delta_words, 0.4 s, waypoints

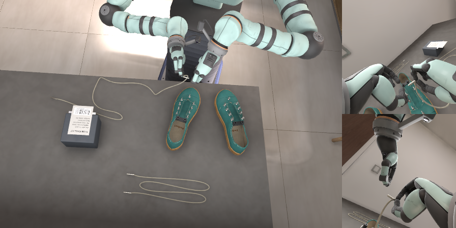R 86 807 477, 17 53 -83, -24 -79 -56, 0, tips 14 32 91, 16 43 92, 5 38 54. L 126 790 471, -27 96 4, 32 5 95, 6, tips 15 -26 90, 15 -53 92, 5 -36 62. Base. Camera 1014, 6 92 39, 100 -6 0

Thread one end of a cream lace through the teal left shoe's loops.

R right 0 tipaway 0t501503498i501497498m500499503 L left 9 up 4 tipaway 2 tipright 2 open 1t500500500i500500500m500500500 B500500500
